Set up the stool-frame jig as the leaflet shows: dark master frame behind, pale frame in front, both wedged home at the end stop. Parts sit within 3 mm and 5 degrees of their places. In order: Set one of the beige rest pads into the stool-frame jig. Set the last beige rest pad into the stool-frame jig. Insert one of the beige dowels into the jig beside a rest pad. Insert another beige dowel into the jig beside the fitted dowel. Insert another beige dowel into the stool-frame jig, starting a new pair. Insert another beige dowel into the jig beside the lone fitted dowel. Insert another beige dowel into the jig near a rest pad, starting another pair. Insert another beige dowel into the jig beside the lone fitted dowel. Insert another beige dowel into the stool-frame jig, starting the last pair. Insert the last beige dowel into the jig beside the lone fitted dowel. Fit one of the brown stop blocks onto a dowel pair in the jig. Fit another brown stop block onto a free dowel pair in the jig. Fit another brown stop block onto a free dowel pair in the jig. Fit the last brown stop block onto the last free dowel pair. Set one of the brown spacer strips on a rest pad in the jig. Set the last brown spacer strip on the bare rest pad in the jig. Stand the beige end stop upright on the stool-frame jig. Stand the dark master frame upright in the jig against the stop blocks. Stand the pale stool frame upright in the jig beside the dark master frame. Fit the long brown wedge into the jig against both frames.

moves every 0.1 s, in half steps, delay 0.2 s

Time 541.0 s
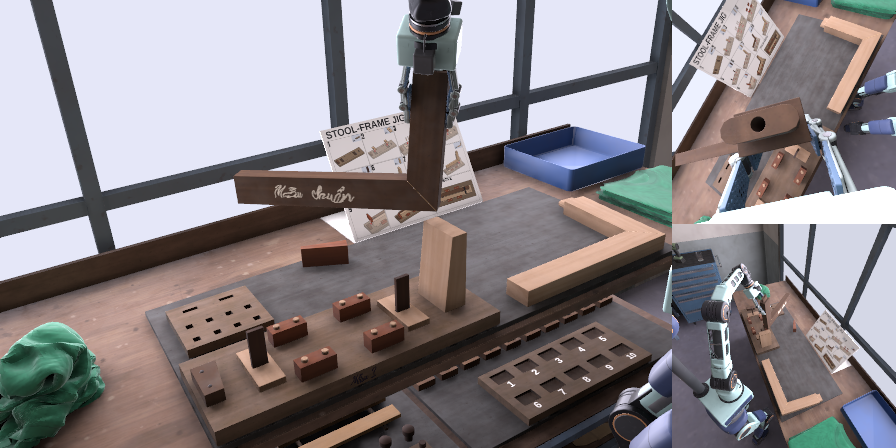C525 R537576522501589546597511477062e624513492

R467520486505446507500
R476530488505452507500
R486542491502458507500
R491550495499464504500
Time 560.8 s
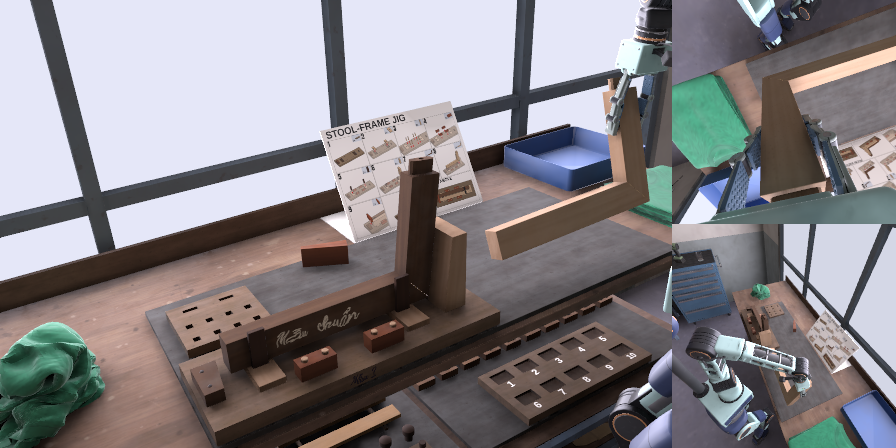C525 R656609591489599508410493457062e671505504

R466400506494484511500e507500501
R459402503492484509500e512500505
R448412491492484509500e503500500
R435428478495486509500e483498489
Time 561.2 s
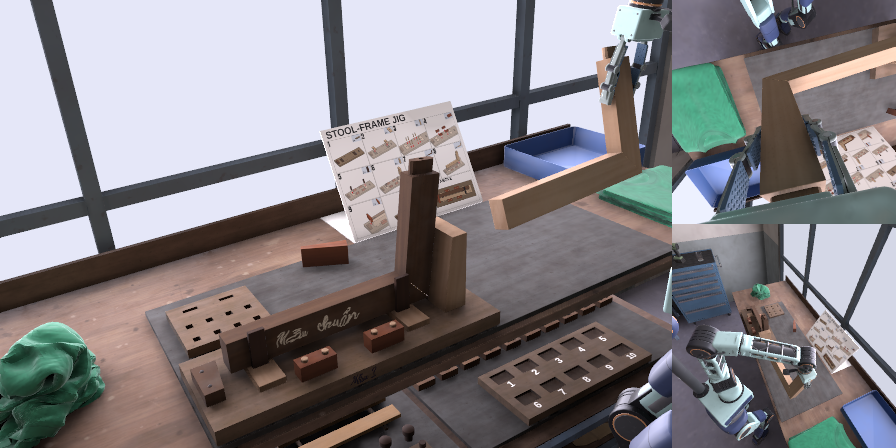C525 R651592593484599505416489447062e669505503

R422448459494490508500
R414466447495494506500e419498457
R407480436493494505500e394506443
R404490431e402512443
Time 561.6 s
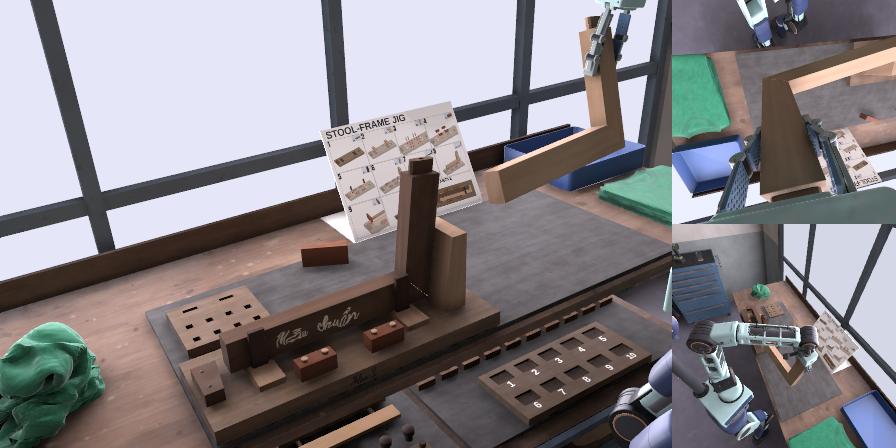C525 R636574589481598502423486438062e662504500

R398492426492496504500e436514442
R408492429491496505500e463512451
R414494432491496505500e474512456
R412494430492496506500e480514455
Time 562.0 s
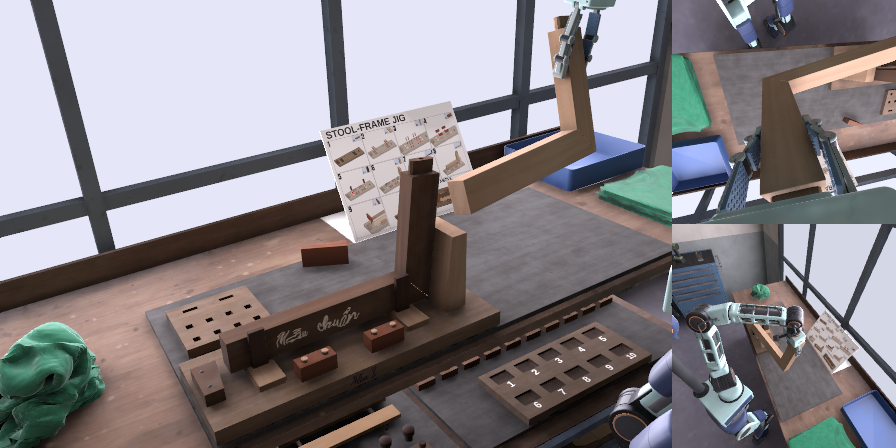C525 R615572575481598503425487436062e638508485

R412492428e483516452
R416492426494498508500e488516451
R419492423495498509500e490518446
R423492421495498512500e496520442
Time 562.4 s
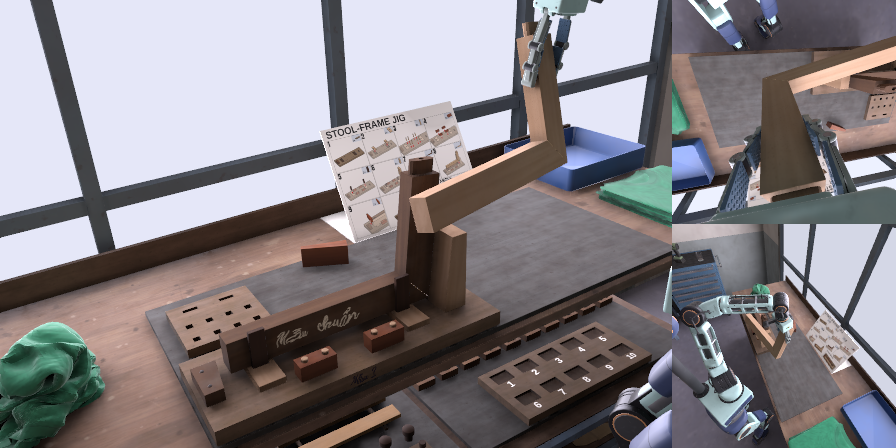C525 R596572559480598503426487434062e629513472

R424492416497500513500e500524438
R428492415500502513500e503530433
R430492412501504511500e505534431
R430494412503506513500e508538431
